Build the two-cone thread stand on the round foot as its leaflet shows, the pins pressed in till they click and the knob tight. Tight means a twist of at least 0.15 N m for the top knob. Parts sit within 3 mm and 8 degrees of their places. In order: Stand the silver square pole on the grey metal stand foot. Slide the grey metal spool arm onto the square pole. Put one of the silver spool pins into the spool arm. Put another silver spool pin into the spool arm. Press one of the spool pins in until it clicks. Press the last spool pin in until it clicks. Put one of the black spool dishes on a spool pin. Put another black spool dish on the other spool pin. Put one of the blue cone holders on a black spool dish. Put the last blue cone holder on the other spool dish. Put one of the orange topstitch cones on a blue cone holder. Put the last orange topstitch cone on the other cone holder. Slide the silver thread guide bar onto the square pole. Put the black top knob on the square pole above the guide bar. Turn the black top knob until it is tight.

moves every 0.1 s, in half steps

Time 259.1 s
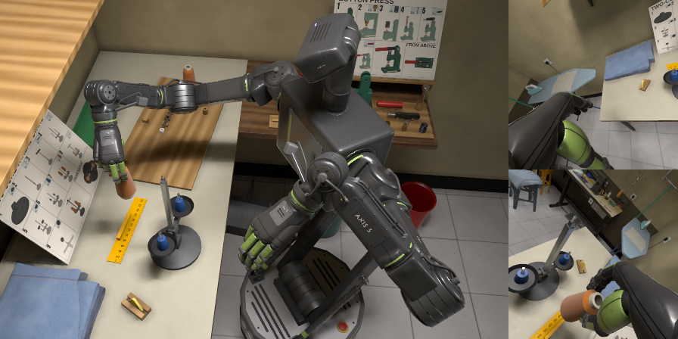C549 R418757468500600501520501402035t515520624i524570625m506571625r490543556l478541551e454747533 L517718385500600501589499546096t515512623i521394624m504394625r487393622l472396602e590705352

R559474413497478501500
R572474418498482499500
R579472424500484500500
R580478431500484500500
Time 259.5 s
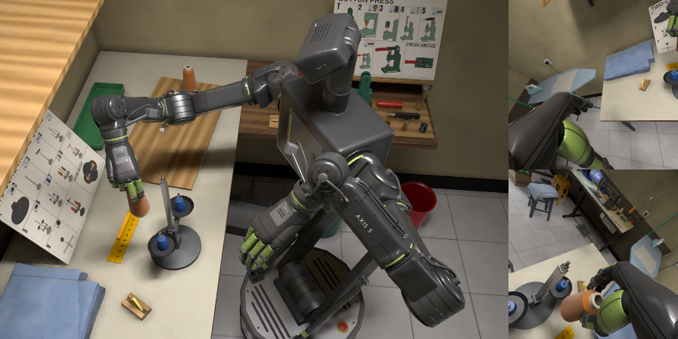C549 R433751447499600501537501407035t515520624i524570625m506571625r490543556l478541551e453746519 L517718385500600501589499546096t515512623i521394624m504394625r487393622l472396602e590705352

R575490435498486499500
R562506445498488499500
R536524468498492499500
R515534491t500515497i500493499
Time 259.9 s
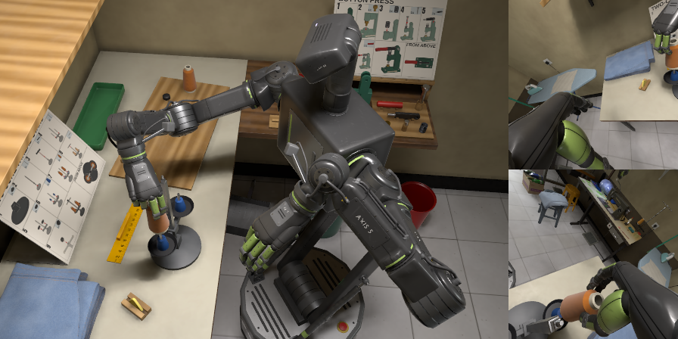C549 R446752435499600500545501411035t515520624i524570625m506571625r490543556l478541551e455748511 L517718385500600501589499546096t515512623i521394624m504394625r487393622l472396602e590705352

R503522503
hold
hold
hold
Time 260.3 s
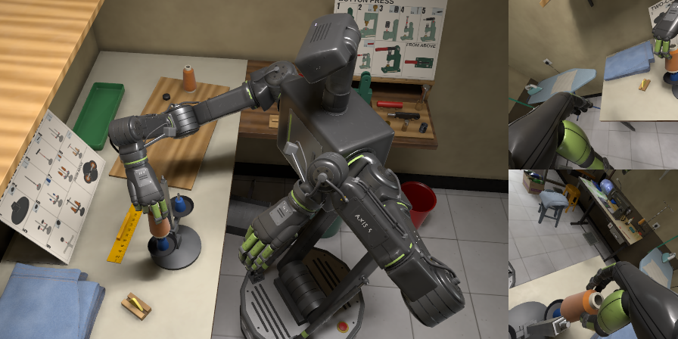C549 R447756435500600500545500411035t515520624i525570626m506572626r490543556l478541551e456750512 L517718385500600501589499546096t515512623i521394624m504394625r487393622l472396602e590705352

hold
R501498503
R502498505
R503498508
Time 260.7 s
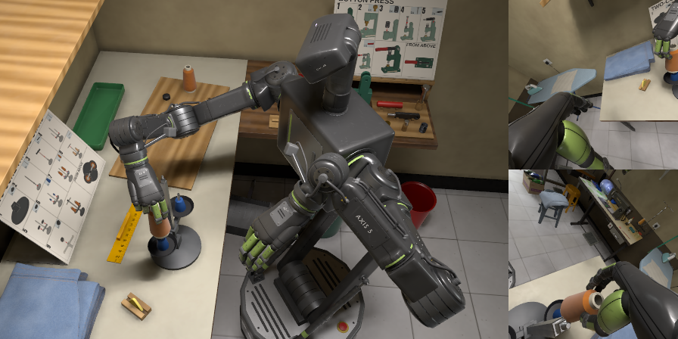C549 R447756435500600500545500411035t515520624i525570626m506572626r490543556l478541551e456750512 L517718385500600501589499546096t515512623i521394624m504394625r487393622l472396602e590705352

hold
hold
hold
R496512505
